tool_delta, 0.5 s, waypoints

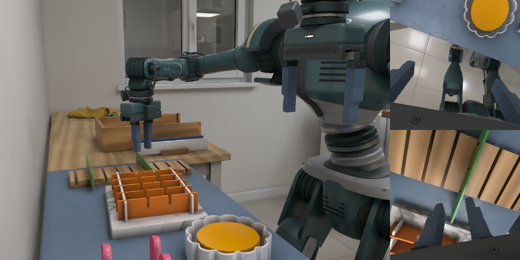R -145 225 964, 0 100 0, 61 0 79, 30. L 186 71 546, 0 100 0, -47 0 88, 110. Base. Camera 324, 0 19 98, 100 0 0

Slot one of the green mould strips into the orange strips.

R553546527500500564500 L500500500 B500500500
